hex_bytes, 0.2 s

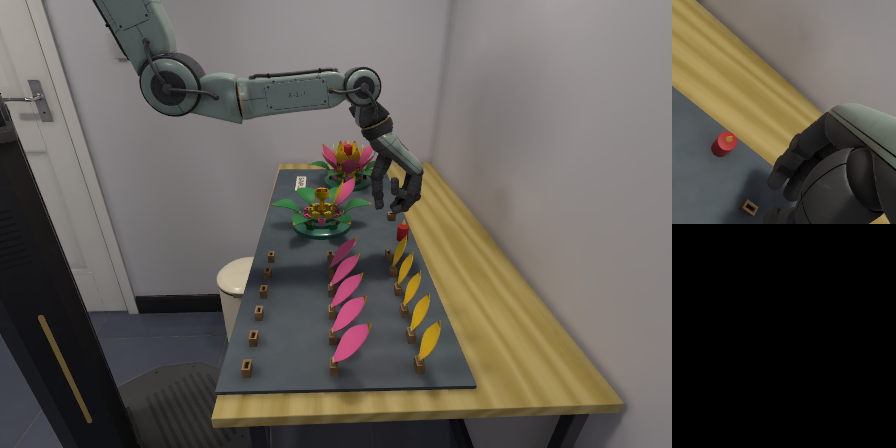R 119 362 779, -21 97 -8, 98 21 3, 17, tips 19 38 149, 31 74 150, 8 74 150, -13 49 79. Base. Camera 509, 0 47 88, 100 0 0

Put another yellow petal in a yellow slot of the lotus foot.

6509098AF7FB7F87FFD9E800800800800800800800800800800800800800800800
